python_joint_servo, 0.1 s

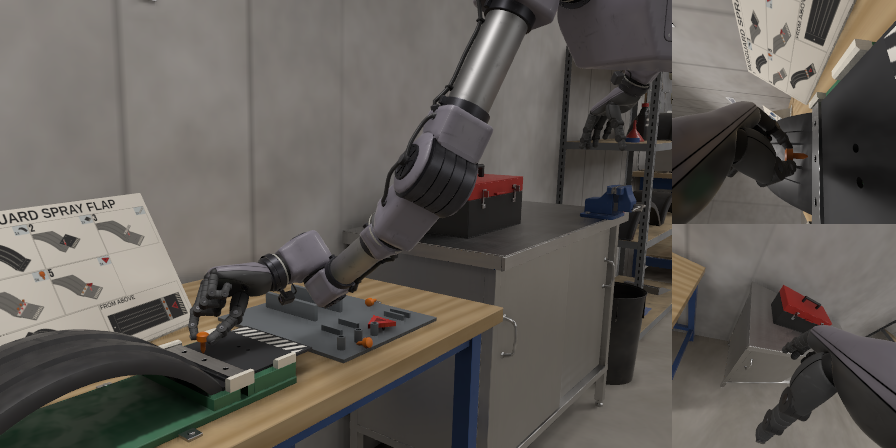R joints 8 51 127 -137 87 -152, 428 -294 360, 0 0 -100, 100 0 0, 96, tips 15 -12 123, 26 105 124, 5 106 125, -16 106 122, -40 102 103. L joints -10 28 59 -42 -78 76, 199 680 82, -60 51 -62, -39 -86 -32, 4, tips 15 -34 124, 22 -61 126, 5 -45 63, -12 -43 55, -28 -40 51. Torso joints 677. Base. Camera -721 788 409, 93 -33 -17, -33 -94 0
right.servo_j([0.145, 0.896, 2.224, -2.386, 1.523, -2.646])
right.gripper.move(0.096)
right.move_thumb(0.015, -0.012, 0.123)
right.move_index(0.026, 0.105, 0.124)
right.move_middle(0.005, 0.106, 0.125)
right.move_ring(-0.016, 0.106, 0.122)
right.move_little(-0.040, 0.102, 0.103)
left.servo_j([-0.178, 0.482, 1.033, -0.741, -1.354, 1.334])
left.gripper.move(0.004)
left.move_thumb(0.015, -0.034, 0.124)
left.move_index(0.022, -0.061, 0.126)
left.move_middle(0.005, -0.045, 0.063)
left.move_ring(-0.012, -0.043, 0.055)
left.move_little(-0.028, -0.040, 0.051)
torso.move(0.677)
base.move(0.000, 0.000, 0.000)

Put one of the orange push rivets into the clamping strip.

left.servo_j([-0.178, 0.482, 1.030, -0.737, -1.344, 1.325])
left.gripper.move(0.000)
left.move_thumb(0.019, -0.052, 0.118)
left.move_index(0.020, -0.043, 0.119)
left.move_little(-0.027, -0.040, 0.051)
